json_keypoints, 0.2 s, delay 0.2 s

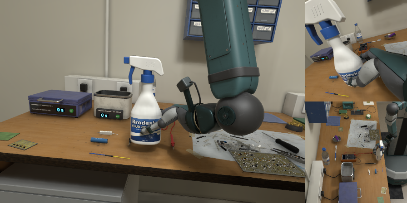R 374 -335 83, 84 -16 -52, -19 -98 0, 46, tips 13 14 124, 21 74 125, 4 76 125. Camera 351 114 259, 4 -97 -24, -100 -6 7
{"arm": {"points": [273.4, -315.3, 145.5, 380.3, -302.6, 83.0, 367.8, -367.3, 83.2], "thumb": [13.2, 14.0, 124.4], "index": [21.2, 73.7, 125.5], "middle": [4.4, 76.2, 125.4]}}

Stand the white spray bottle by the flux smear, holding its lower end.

{"arm": {"points": [276.5, -315.2, 149.3, 381.8, -309.1, 86.8, 372.5, -359.2, 87.0], "thumb": [18.4, 44.7, 117.3], "index": [20.7, 56.0, 121.2], "middle": [4.4, 63.9, 122.2]}}
